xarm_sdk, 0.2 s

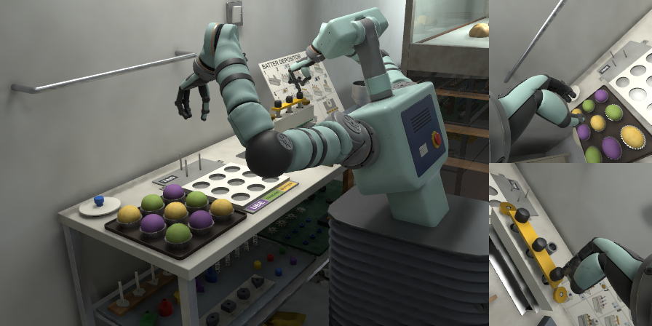R 482 -162 208, 1 1 -100, 95 31 1, 0, tips 18 36 68, 16 31 101, 5 36 63. L 415 417 272, 0 1 -100, -100 -8 0, 34, tips 13 -16 104, 20 -63 105, 5 -63 105. Base. Camera -374 1251 592, 57 -74 -37, -80 -60 -4
right.set_servo_cartesian([481.8, -162.2, 208.0, 179.3, -0.2, 107.9])
right.set_gripper_position(0)
right.move_thumb(17.6, 36.4, 67.6)
right.move_index(16.1, 31.2, 100.9)
right.move_middle(4.9, 36.4, 62.9)
left.set_servo_cartesian([414.6, 417.4, 272.4, 179.8, 0.4, -85.2])
left.set_gripper_position(360)
left.move_thumb(12.8, -15.8, 104.5)
left.move_index(19.8, -62.6, 105.5)
left.move_middle(5.5, -62.7, 105.0)
base.move(0.0, 0.0, 0.0)

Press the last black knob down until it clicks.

right.set_servo_cartesian([484.4, -162.5, 192.7, 180.0, 0.0, 107.9])
right.move_thumb(17.6, 37.3, 67.6)
right.move_index(14.1, 41.7, 105.4)
right.move_middle(4.9, 36.0, 63.6)
left.set_servo_cartesian([416.5, 416.7, 272.1, 179.7, 0.4, -85.2])
left.set_gripper_position(364)
left.move_thumb(13.0, -15.9, 104.5)
left.move_index(19.8, -62.5, 105.5)
base.move(0.0, 0.1, 0.0)
